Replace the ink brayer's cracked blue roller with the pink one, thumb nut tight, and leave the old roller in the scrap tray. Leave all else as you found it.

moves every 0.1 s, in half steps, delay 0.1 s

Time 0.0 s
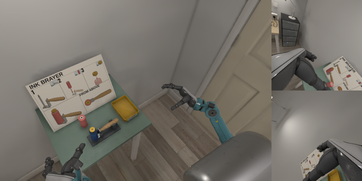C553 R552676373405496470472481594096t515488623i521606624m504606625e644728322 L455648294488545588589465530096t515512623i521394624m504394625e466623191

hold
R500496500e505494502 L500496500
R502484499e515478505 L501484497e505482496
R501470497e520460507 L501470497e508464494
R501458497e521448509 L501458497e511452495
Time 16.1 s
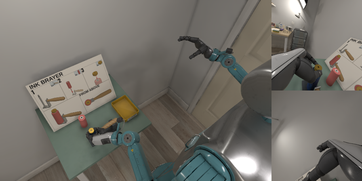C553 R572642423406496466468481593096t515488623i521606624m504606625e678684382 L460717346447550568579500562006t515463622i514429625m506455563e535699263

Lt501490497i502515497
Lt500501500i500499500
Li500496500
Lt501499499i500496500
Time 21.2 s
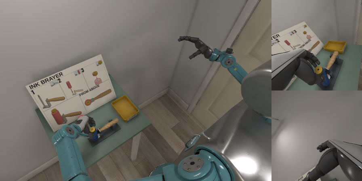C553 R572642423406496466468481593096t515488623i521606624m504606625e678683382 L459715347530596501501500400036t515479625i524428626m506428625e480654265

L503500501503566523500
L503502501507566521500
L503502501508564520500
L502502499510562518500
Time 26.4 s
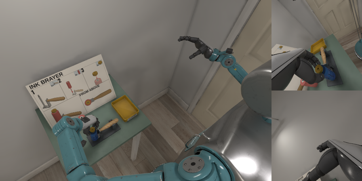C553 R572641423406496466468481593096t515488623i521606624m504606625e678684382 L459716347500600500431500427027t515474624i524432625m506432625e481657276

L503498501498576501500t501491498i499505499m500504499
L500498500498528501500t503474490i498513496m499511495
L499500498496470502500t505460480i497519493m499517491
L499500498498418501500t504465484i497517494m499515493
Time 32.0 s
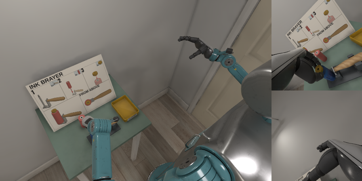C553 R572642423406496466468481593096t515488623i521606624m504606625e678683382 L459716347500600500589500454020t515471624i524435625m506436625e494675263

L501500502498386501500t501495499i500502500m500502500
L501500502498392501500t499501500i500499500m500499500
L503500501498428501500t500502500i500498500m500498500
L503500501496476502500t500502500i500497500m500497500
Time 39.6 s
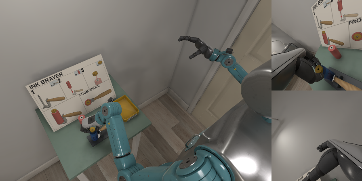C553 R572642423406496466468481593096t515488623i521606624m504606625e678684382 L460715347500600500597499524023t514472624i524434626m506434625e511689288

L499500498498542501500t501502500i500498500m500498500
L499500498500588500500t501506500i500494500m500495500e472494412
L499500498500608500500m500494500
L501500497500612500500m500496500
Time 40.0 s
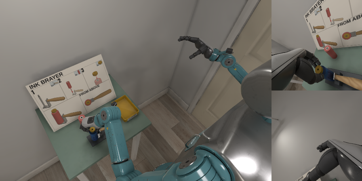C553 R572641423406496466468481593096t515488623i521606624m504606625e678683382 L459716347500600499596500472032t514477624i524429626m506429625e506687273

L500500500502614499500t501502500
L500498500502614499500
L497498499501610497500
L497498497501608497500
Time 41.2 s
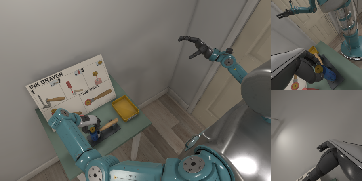C553 R572642423406496466468481593096t515488623i521606624m504606625e678684382 L459716347500600501412501452022t516472624i524435626m506435625e485661289

L501500497496468502500t503471489i497515495m499513494
L499500498498418501500t501480493i498511496m500509496
L501500497500394500500t502477492i498514496m500511496
L501498497501388502500
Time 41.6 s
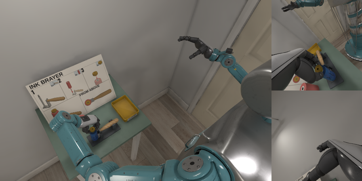C553 R572641423406496466468481593096t515488623i521606624m504606625e678683382 L459716347500600499443499418019t515470624i524436625m506436624e486667274

L502498499501388502500t503479493i498512497m500510497
L503498501503390501500t503483494i498510497m500508497e536532431
L501498502503392501500t503488497i498507498m500505499e547546461
L501500502503390501500t503492498i499505498m500504499
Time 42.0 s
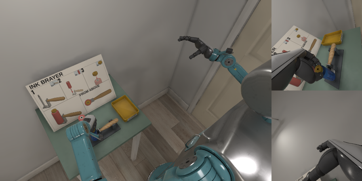C553 R572641423406496466468481593096t515488623i521606624m504606625e678683382 L459716346500600499520499402019t514470624i524436625m506436625e493674259

L501500502503390501500t503495499i499503499m500502500
L501498502503388501500t503496499i499502499
L501498502501386502500t502497499m500501499
L501500502501384502500t502495499i499503499m500502499
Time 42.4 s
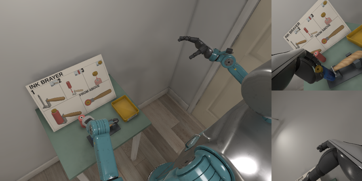C553 R572641423406496466468481593096t515488623i521606624m504606625e678683382 L459716347501600500585499448021t515472624i524435625m506435625e503685266

L499498503499384503500t501497500i500502500m500501500
L499498503498386501500t500499500i501500500m500500501
L501498502498416501500t500501500i500499500m500499500
L503498501499460503500t500501500i500498500m500498500
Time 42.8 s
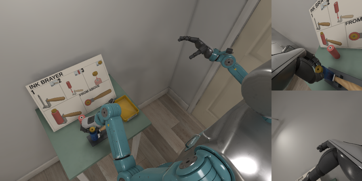C553 R572642423406496466468481593096t515488623i521606624m504606625e678683382 L459715347501600500598499521023t514473624i525435625m506434626e511689287

Lt500502500i500497500m500498500
Lt500503500i500496500m500497500
Lt500505500i500495500m500495500
hold
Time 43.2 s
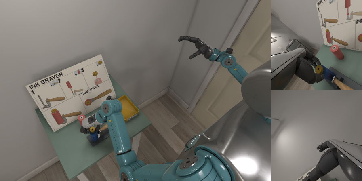C553 R572641423406496466468481593096t515488623i521606624m504606625e678683382 L460715347500600500597500526030t514476624i524431625m506431626e511689289

Lt501503500
L500500500500510500500i499499500
L500500500500550500500
L499502498499590498500
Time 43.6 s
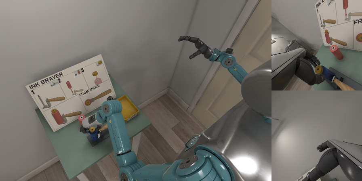C553 R572642423406496466468481593096t515488623i521606624m504606625e678683382 L460715347500600500599500510035t515478624i524428625m506428626e511689284

L498502496499610498500e461484393
L499500498500614500500
L499498498502614499500
L499498498501612497500
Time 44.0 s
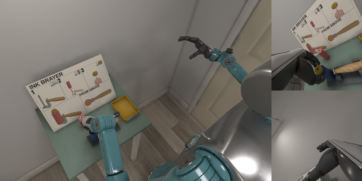C553 R572641423406496466468481593096t515488623i521606624m504606625e678684382 L460716347500600499575499434035t515479624i523428625m506428626e502683264

L499498498501610497500
L497498499502608499500
L496498500504608498500
L496498500501608497500t500497500i500502500m500503500
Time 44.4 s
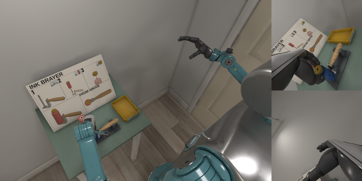C553 R572641423406496466468481593096t515488623i521606624m504606625e678684382 L459716346499600499504499400035t515479624i523428625m506428626e491672260

L497498499501610497500t500495500i500505500m500506500
L499498503501612497500t500495500
L499500503502612499500t500495500i500505500m500505500
L499500503500608500500t499500500i500501500m500501500
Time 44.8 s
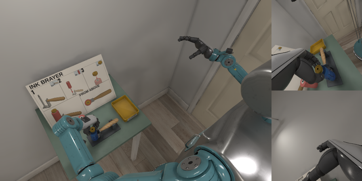C553 R572642423406496466468481593096t515488623i521606624m504606625e678684382 L459716347500600500430500429025t515474624i523433626m506433626e486665279

L500498500497570499500t501489497i500506498m500506497
L500496500497522499500t502475491i499513496m499512495
L499500498498464501500t504467487i498517494m499516493
L499500498499414503500i497517495m499515494
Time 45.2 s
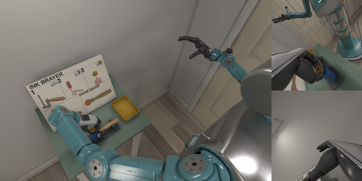C553 R572642423406496466468481593096t515488623i521606624m504606625e678684382 L459716347500600500417500444019t515470623i524436625m506437624e485662286

L501500497501392502500t504468487m500515494
L501498497502386499500t504470487
L502500499502388499500t503474490i498514495m500512495
L503500501502390499500t502481494i499510497m500509497e538536436
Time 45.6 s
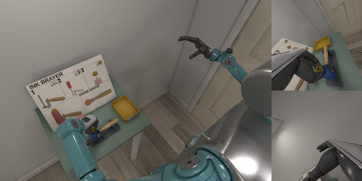C553 R572641423406496466468481593096t515488623i521606624m504606625e678683382 L459715347500600499483499401019t515470624i524436625m506437625e489670263

L503500501503392501500t502489497i499506498m500505498e549550467
L503500501501392502500t502493498i499504499m500503499
L503500501501390502500t502496499i499502499m500502499
L501500502501386502500t502497499
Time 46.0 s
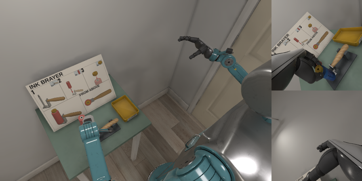C553 R572642423406496466468481593096t515488623i521606624m504606625e678683382 L460715347500600499559499419021t514471624i524436625m506436625e499680260

L501500502501384502500t502495499
L501500502501386502500t502492498i499504499m500504499
L501498502501386502500t501496500i500502500m500502500
L501498502500386500500t499500500i500499500m500499500
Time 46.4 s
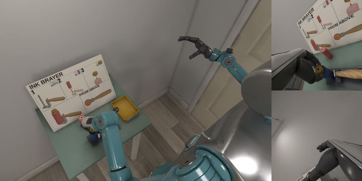C553 R572642423406496466468481593096t515488623i521606624m504606625e678683382 L459716347500600500599500490021t514472624i524435625m507436625e509689278

L502498504498418501500t500501500
Lt500502500i500498500m500498500
L500500500499524503500t501503500i500498500m500498500
L499500498500576500500t500504500i500496500m500497500
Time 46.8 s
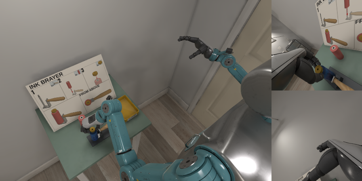C553 R572642423406496466468481593096t515488623i521606624m504606625e678683382 L460715347500600500599500517026t514474624i524433625m507433625e511689287

L501502497500604500500t501505500i500495500m500495500
L499500498500612500500e457474392
L499500498500614500500
L499498498501614497500
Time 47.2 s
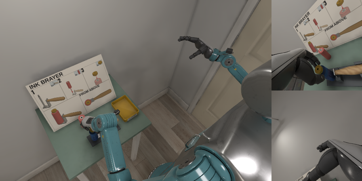C553 R572641423406496466468481593096t515488623i521606624m504606625e678683382 L460716347499600499581500441035t515478624i524428625m507428625e503685266

L499498498501612497500
L497498499502610499500
L496500500503608497500e459456506
L496498500503606497500
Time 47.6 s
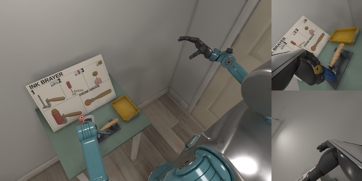C553 R572641423406496466468481593096t515488623i521606624m504606625e678683382 L459716346500600499512499401035t515479624i524428625m507428625e493673260

L498498501501608497500t500495500i500504500m500505500
L499498503500610500500
L499500503502612499500t500495500i500504500m500505500
L499500503500612500500t500496500i500504500m500504500
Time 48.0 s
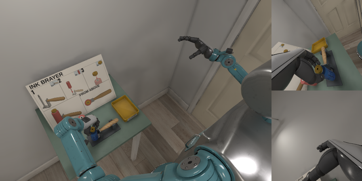C553 R572642423406496466468481593096t515488623i521606624m504606625e678683382 L459716347500600500436500423027t515474624i524432625m507432625e486667277

L499498503500588500500t500495499i500502500m500503499
L498496501498544501500t502477493i498511497m499512496
L499500498498488501500t504462482i497519493m499519491
L501500497498432501500t505459479i497521492m499520490
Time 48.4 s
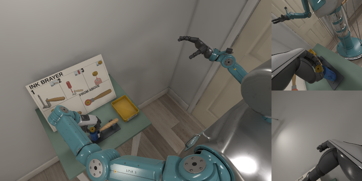C553 R572642423406496466468481593096t515488623i521606624m504606625e678683382 L459716347500600500414500449019t515470624i523435625m506436625e485662288

L501500497498398501500t505463482m499519491
L502500499500388500500t504467485i498518494m499518492
L502500499503386501500t503472488i498514495m499514494
L503500501503390501500t503478492i498511497m500511496e533530419
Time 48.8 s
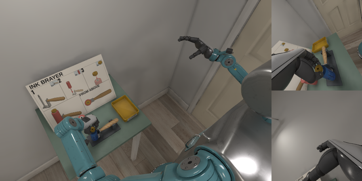C553 R572641423406496466468481593096t515488623i521606624m504606625e678683382 L459716346500600499475499403018t514469624i525436625m506436625e489670265

L503500501502392499500t502485495i498507498m500507497e543544454
L503500501502388499500t502492498i498504499m501505499
L503500501501386502500t502494499i499503500m501503499e551556509
L501500502501386502500t502495499i499502500
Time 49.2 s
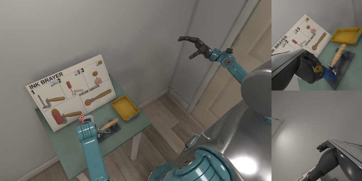C553 R572641423406496466468481593096t515488623i521606624m504606625e678684382 L460715346501600499553499416020t514471624i524435625m506435625e499680260

L501500502501386502500t502493498i499503499
L501500502501386502500
L501500502499384503500t501496499i500502499m500502499
L499500503498384501500t500499500i500500501m500501500
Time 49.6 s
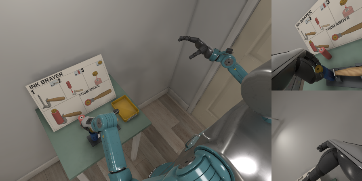C553 R572641423406496466468481593096t515488623i521606624m504606625e678684382 L460716347501600501599499484021t514471624i524435625m507435625e509689277

L502498504498408501500t500501500i500499500m500499500
L503498501499452503500t500501500i500498500m500498500
Lt500502500i500498500m500498500
L500500500498498501500t500503500i500497500m500498500
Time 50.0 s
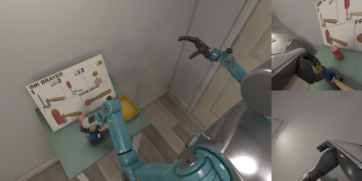C553 R572641423406496466468481593096t515488623i521606624m504606625e678684382 L460715347500600501597500526025t514473624i524433625m507433625e513690289

Lt501506500i500495500m500495500
Lt501505500
hold
L500500500500504500500
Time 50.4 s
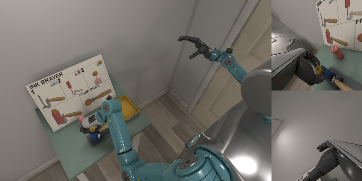C553 R572642423406496466468481593096t515488623i521606624m504606625e678684382 L460715347500600500597500526035t515478624i524428625m507428625e513690290

L500500500500542500500
L499500498500586500500e474498413
L500500496500608500500
L501500497500612500500
